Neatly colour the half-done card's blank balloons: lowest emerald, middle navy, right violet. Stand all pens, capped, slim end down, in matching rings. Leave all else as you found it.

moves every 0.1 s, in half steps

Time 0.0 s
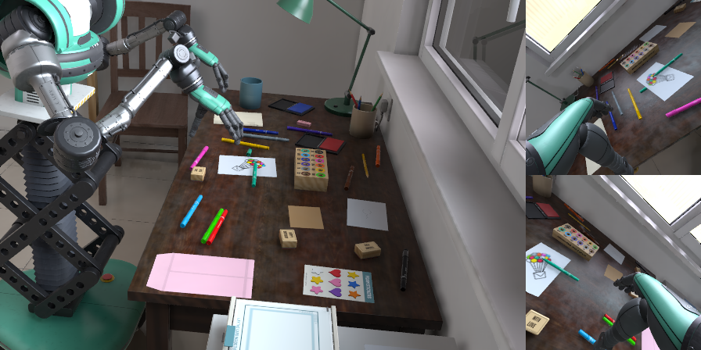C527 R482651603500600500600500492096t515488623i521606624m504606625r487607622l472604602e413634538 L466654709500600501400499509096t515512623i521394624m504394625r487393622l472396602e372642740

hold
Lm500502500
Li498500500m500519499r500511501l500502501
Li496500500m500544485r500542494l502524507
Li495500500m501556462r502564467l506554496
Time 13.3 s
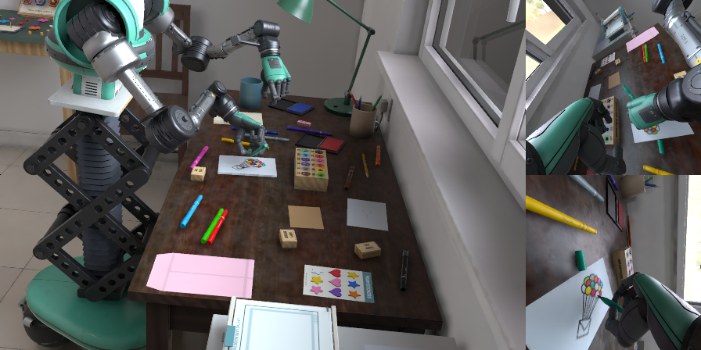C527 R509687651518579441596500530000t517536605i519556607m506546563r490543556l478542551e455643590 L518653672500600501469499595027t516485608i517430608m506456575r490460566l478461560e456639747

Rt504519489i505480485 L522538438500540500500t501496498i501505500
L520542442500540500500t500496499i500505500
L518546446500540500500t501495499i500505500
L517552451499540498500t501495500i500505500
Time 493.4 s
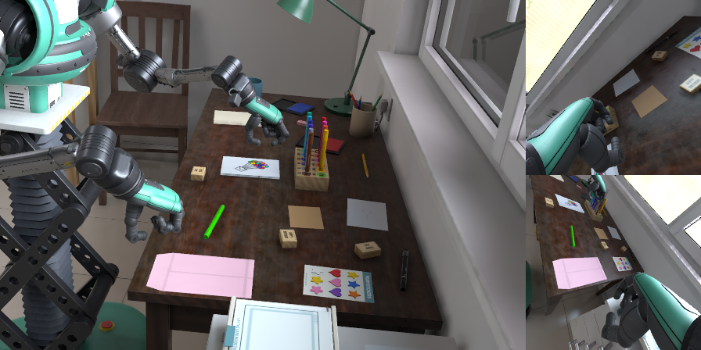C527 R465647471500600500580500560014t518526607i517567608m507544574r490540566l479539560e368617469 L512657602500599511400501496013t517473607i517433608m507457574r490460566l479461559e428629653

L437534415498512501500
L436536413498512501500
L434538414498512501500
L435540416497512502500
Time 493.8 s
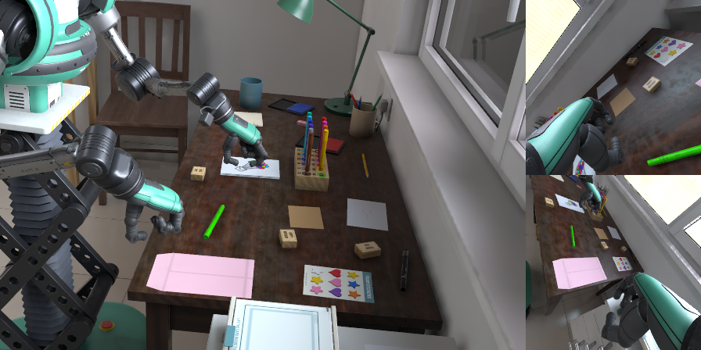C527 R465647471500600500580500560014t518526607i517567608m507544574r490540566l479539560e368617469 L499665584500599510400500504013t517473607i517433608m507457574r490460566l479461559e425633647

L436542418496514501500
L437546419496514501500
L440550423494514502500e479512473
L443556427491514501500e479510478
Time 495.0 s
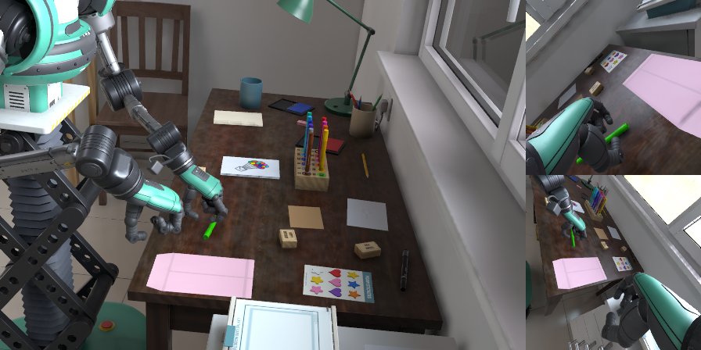C527 R465647471500600500580500560014t518526607i517567608m507544574r490540566l479539560e368617469 L480688558500600500403500523013t517473607i517433608m507457574r490460566l479461559e416638638

hold
L506506498500498500500
L513516493500496500500
L515526490500494500500
L511530492500494500500
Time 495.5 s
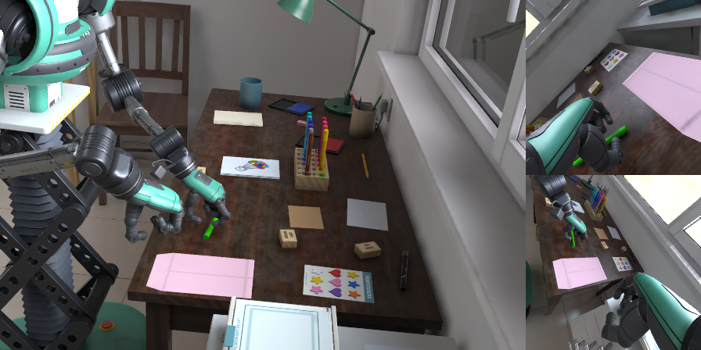C527 R465647471500600500580500560014t518526607i517567608m507544574r490540566l479539560e368617469 L482691556500600500402500521013t517473607i517433608m507457574r490460566l479461559e416638636

L507530495
L503526498
L500520500
L500514500
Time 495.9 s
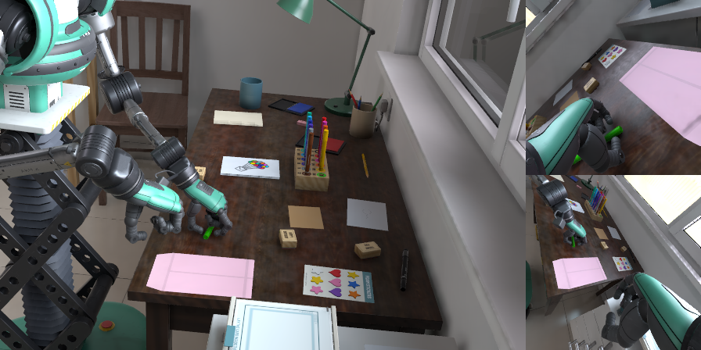C527 R465647471500600500580500560014t518526607i517567608m507544574r490540566l479539560e368617469 L483696556500600500402500519013t517473607i517433608m507457574r490460566l479461559e416638634

L500508500
hold
hold
L500498500500498500500
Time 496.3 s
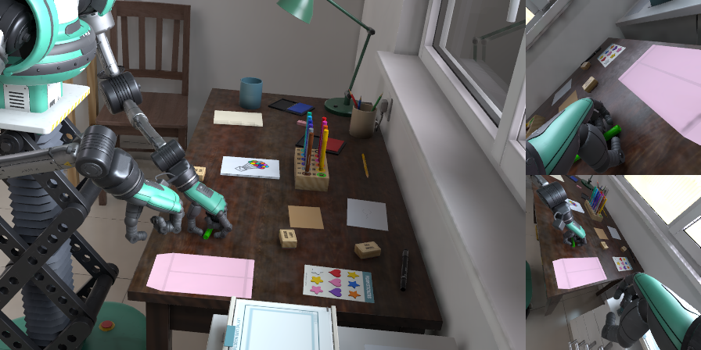C527 R465647471500600500580500560014t518526607i517567608m507544574r490540566l479539560e368617469 L483698556500600500402500519013t517473607i517433608m507457574r490460566l479461559e416638633

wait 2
L500500500
L500502500
hold
L500502500
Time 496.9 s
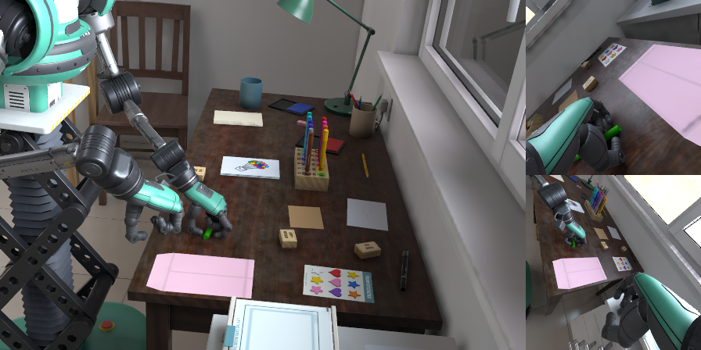C527 R465647471500600500580500560014t518526607i517567608m507544574r490540566l479539560e368617469 L483698556500600501402500518013t517473607i517433608m507457574r490460566l479461559e416638633

hold
L500502500
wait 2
Li500499500
L500500500t500497500i500503500
Lt500495500i501505500
hold
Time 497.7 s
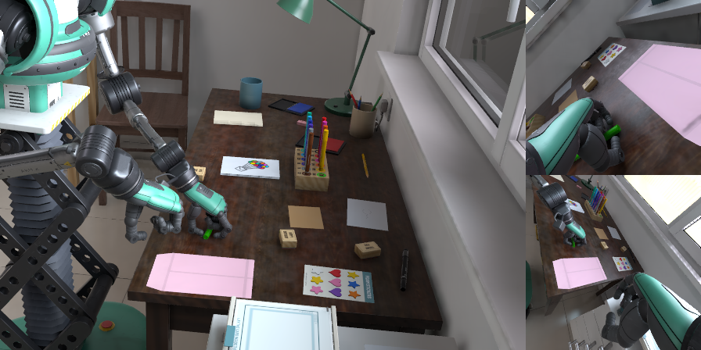C527 R464647471500600500580500560014t518526607i517567608m507544574r490540566l479539560e368617469 L483698556500600500402500518012t517472607i517434608m507457574r490460566l479461559e416638633

Li501505500
Li500505500
Lt500499500i500505500
Lt500498500i500505500
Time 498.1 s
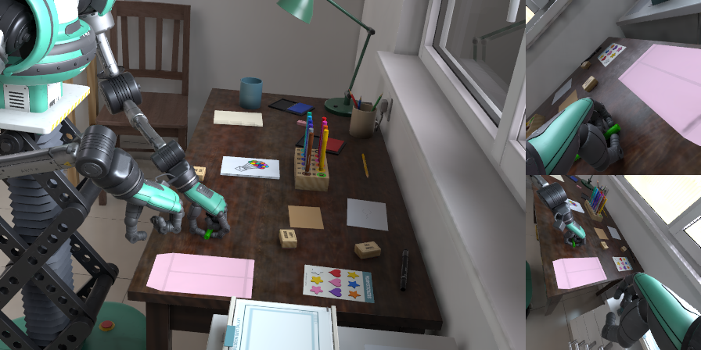C527 R464647471500600500580500560014t518526607i517567608m507544574r490540566l479539560e368617469 L483698556500600501402500518004t517468607i518441608m507457574r490460566l479461559e416638633

Lt500497500i501505500
Lt500501499i500500499
Lm500500499r500500499l500500499
Li500499499
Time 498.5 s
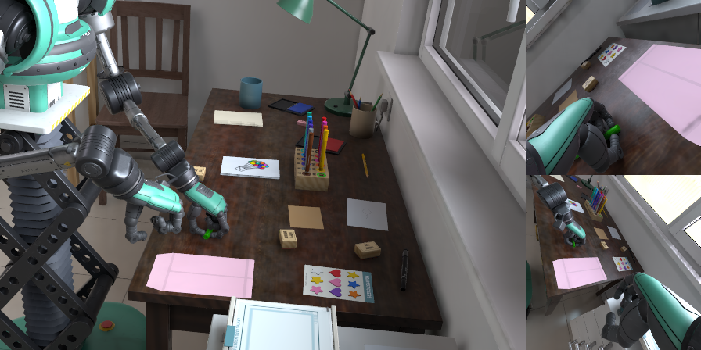C527 R465647471500600500580500560014t518526607i517567608m507544574r490540566l479539560e368617469 L483698556500600501402500518004t517469606i518442608m507457574r490460566l479461559e416638633

Lt500499500i500501500
hold
Lr500499499l500499499
hold
hold
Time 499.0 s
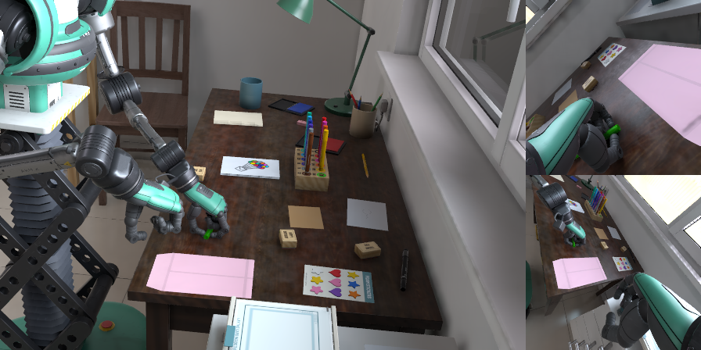C527 R465647471500600500580500560014t518526607i517567608m507544574r490540566l479539560e368617469 L483698556500600500402500518003t517468606i518442608m507457573r490459564l479460558e416638633

hold
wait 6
L498478501504500499500
L498456504509500499500
L501432512512500496500
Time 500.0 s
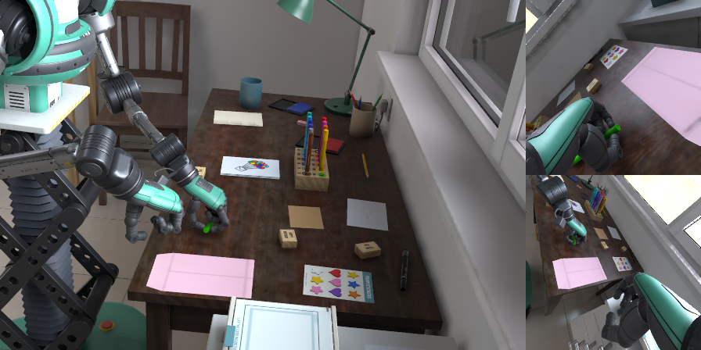C527 R465647471500600500580500560014t518526607i517567608m507544574r490540566l479539560e368617469 L483694556501600503402500518003t517468606i518442608m507457573r490459564l479460558e416638633

L504424519517500496500
L507420530519500496500
L507422537519500496500e524492513
L509424540519500496500
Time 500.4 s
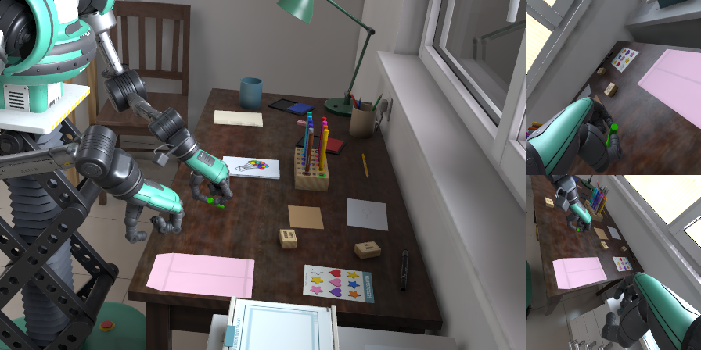C527 R464647471500600500580500560014t518526607i517567608m507544574r490540566l479539560e368617469 L484678562504599515402501519003t517468606i518442608m507457573r490459564l479460558e419637635

L507426537518500497500
L505420524519498496500
L501418509520498498500
L499428498518500497500
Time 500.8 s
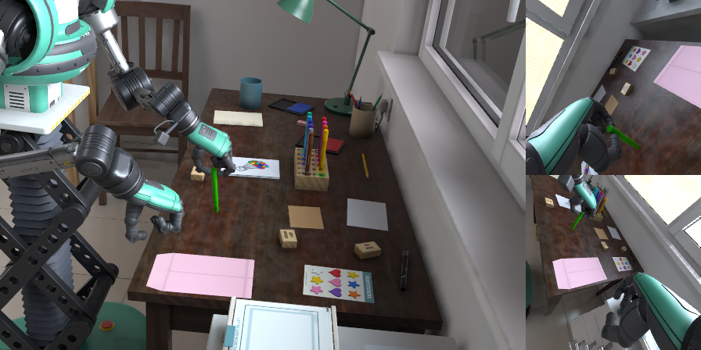C527 R464647472500600500580500560014t518526607i517567608m507544574r490540566l479539560e368617469 L485660568506596529402500519003t517468606i518442608m507457573r490459564l479460558e424635634

L499448498513500498500
L500472500
hold
hold
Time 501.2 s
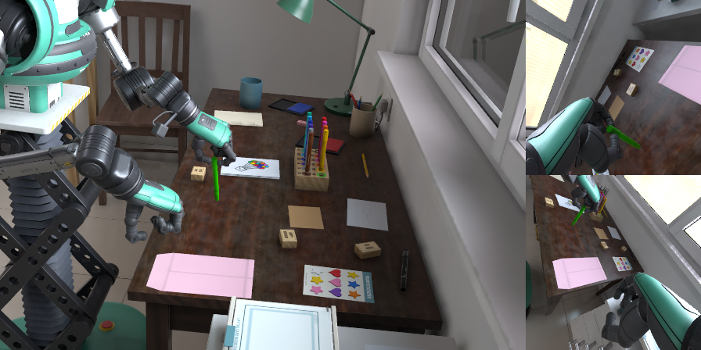C527 R465647471500600500580500560014t518526607i517567608m507544574r490540566l479539560e368617469 L485655568507594533402500519003t517468606i518442608m507457573r490459564l479460558e427633631

hold
hold
hold
hold
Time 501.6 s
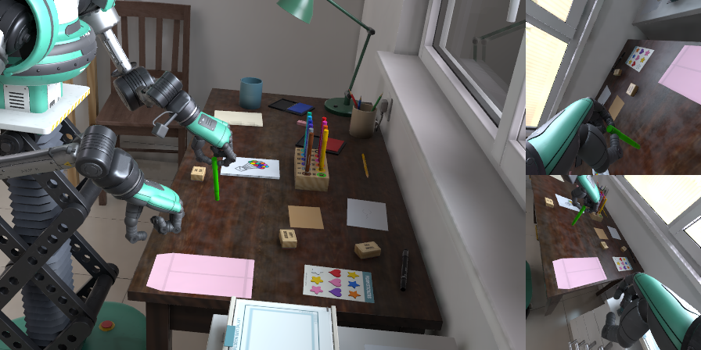C527 R465647471500600500580500560014t518526607i517567608m507544574r490540566l479539560e368617469 L485655567506594533402500519003t517468606i518442608m507457573r490459564l479460558e427633631

hold
hold
hold
hold
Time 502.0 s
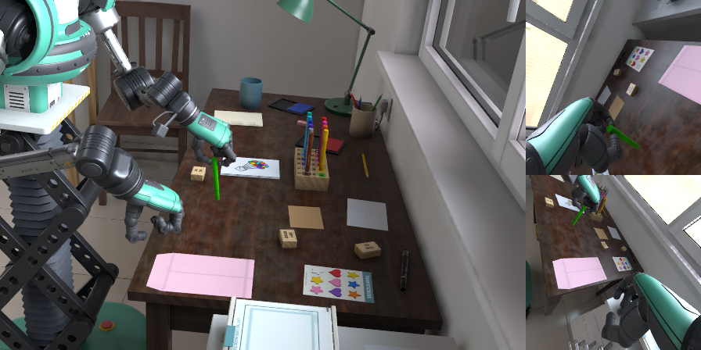C527 R465647471500600500580500560014t518526607i517567608m507544574r490540566l479539560e368617469 L485655567506594533402500519003t517468606i518442608m507457573r490459564l479460558e427633631

hold
L500498500
L500486500t500497499i500503499m500500499
L500468500t501494497i501506497m500500497r500500498l500500499e513492498
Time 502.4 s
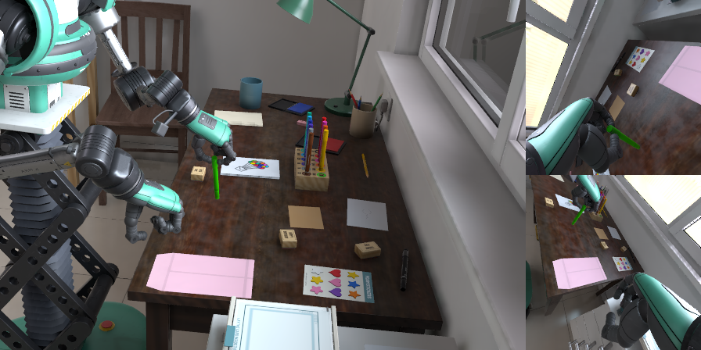C527 R465647471500600500580500560014t518526607i517567608m507544574r490540566l479539560e368617469 L485654567506594533402500519002t517467606i518443608m507457572r490459564l479460558e427633631

L502440503497500500500t501491495i502509495r500500497l501500498e520488498
L507418510493502500500m500500497e525484497
L517404517490504503500t501491496i502510495m500500497r499500497l501499498e528482497
L529398526490504503500m500500497r499500497l500500498e533478498
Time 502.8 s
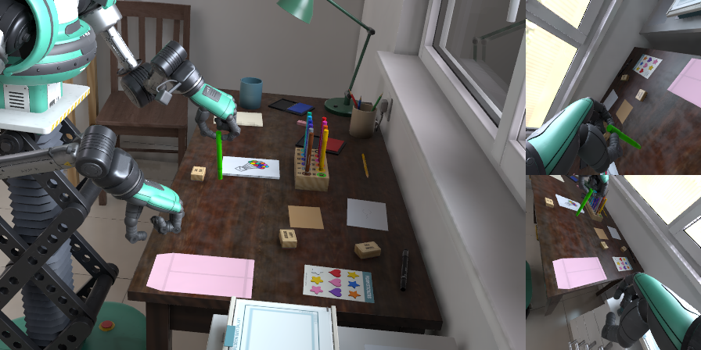C527 R465647471500600500580500560014t518526607i517567608m507544574r490540566l479539560e368617469 L487640569507596529402501520001t518466606i519443608m507457569r490459561l479460556e432630631

L541402537488504501500m500500497l500500498e535476504
L553412546488504501500m500500497r500499497l500500498e545468522
L565424557487504502500e555454549
L573434564487504502500m500499498r500499498l500499498e552450559
